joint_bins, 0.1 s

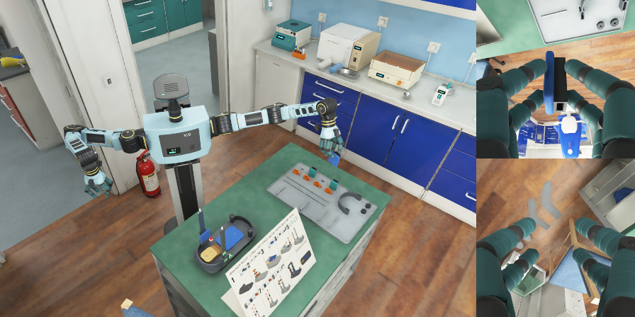R joints 86 117 -65 138 -72 102 128, 252 -400 234, 0 0 -100, 26 97 0, 37, tips 19 -27 132, 19 27 131, -19 27 131, -19 -27 131. L joints 130 75 -95 56 -99 100 83, 458 645 382, 39 11 -91, -26 97 0, 16, tips 19 16 131, 19 -16 131, -19 -17 131, -19 17 131. Torso joints 752. Base. Camera 1357 -64 1314, -71 21 -67, 29 96 -1

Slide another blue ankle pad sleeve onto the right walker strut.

128 128 128 128 128 128 128 85 128 128 128 128 128 128 128 128 128 128 128 128 128 128 128 128 128 128 128 37 128 128 128 128 128 128 128 128 128 128 128 128 128 128 128 127
